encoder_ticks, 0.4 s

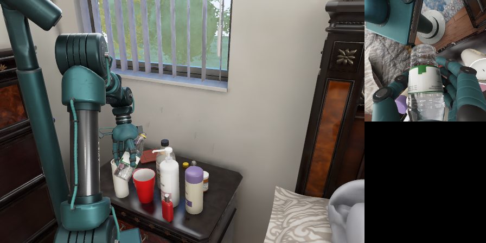R joints -78 21 110 16 71 -43, 146 380 962, 1 -40 -92, -29 88 -39, 56, tips 0 -40 144, 35 29 146, 12 36 147, -12 34 147, -35 22 145. Camera 125 -502 1508, 23 88 -41, 96 -26 -2
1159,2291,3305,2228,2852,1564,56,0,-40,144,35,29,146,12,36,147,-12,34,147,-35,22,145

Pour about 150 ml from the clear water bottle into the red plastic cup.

1142,2294,3447,2211,2705,1544,41,0,-22,141,35,22,145,12,27,145,-12,23,146,-35,22,146
